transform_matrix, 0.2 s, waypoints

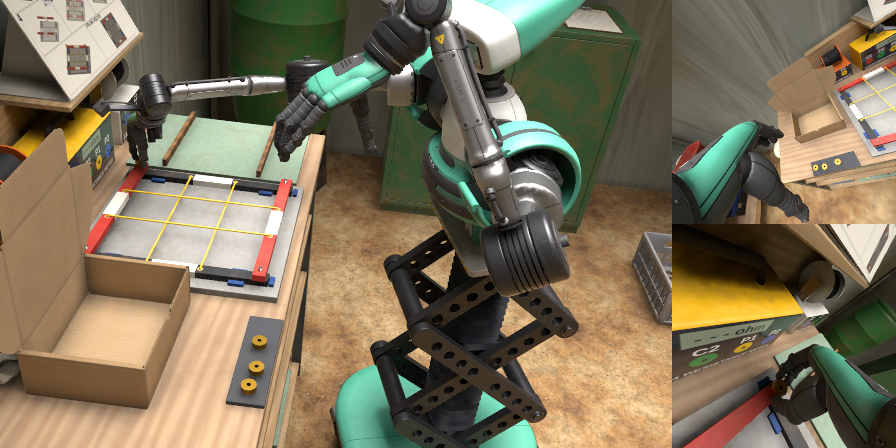R 700 -278 922, 0 -1 -100, 27 -96 1, 22, tips 15 29 124, 24 66 125, 6 65 125, -10 43 56, -22 42 51. L 413 324 1268, 0 0 -100, -100 0 0, 96, tips 15 12 123, 21 -106 124, 4 -106 125, -13 -107 122, -28 -104 102. Base. Camera 589 1151 1701, -20 -81 -55, -98 18 9
right matrix: 0.964 0.267 0.000 0.700 0.267 -0.964 -0.007 -0.278 -0.002 0.007 -1.000 0.922; gripper: 0.022; thumb: 0.015 0.029 0.124; index: 0.024 0.066 0.125; middle: 0.006 0.065 0.125; ring: -0.010 0.043 0.056; little: -0.022 0.042 0.051
left matrix: 0.000 -1.000 0.002 0.413 -1.000 0.000 -0.003 0.324 0.003 -0.002 -1.000 1.268; gripper: 0.096; thumb: 0.015 0.012 0.123; index: 0.021 -0.106 0.124; middle: 0.004 -0.106 0.125; ring: -0.013 -0.107 0.122; little: -0.028 -0.104 0.102
base: 0.000 0.000 0.000

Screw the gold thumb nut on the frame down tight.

right matrix: 0.853 0.522 0.002 0.700 0.522 -0.853 -0.007 -0.278 -0.002 0.006 -1.000 0.922; gripper: 0.027; thumb: 0.015 0.025 0.124; index: 0.024 0.068 0.125; middle: 0.006 0.068 0.125; ring: -0.011 0.043 0.056; little: -0.021 0.041 0.051
left matrix: 0.000 -1.000 0.001 0.413 -1.000 0.000 -0.003 0.323 0.003 -0.001 -1.000 1.268
